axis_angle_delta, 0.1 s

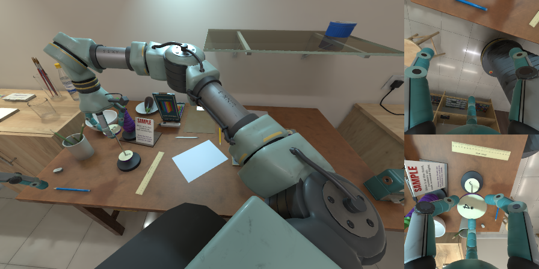R 600 -77 201, 0 0 -100, -24 97 -1, 55, tips 0 -35 146, 32 18 146, -30 18 146. L 479 201 210, 0 0 -100, 0 -100 0, 142, tips 0 82 147, 71 -41 147, -71 -41 147. Base. Head -41 43. Camera 89 -54 549, 55 -48 -69, -66 -75 0

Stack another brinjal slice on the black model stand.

right position: 0.1 0.0 -3.7; gripper: 4.0; thumb: 0.0 0.3 -0.1; index: -0.4 -0.2 -0.1; middle: 0.4 -0.2 -0.1
left position: 0.0 0.0 0.0; rotation: 0.81 0.59 -0.06 0.1
base: 0.0 0.0 0.0
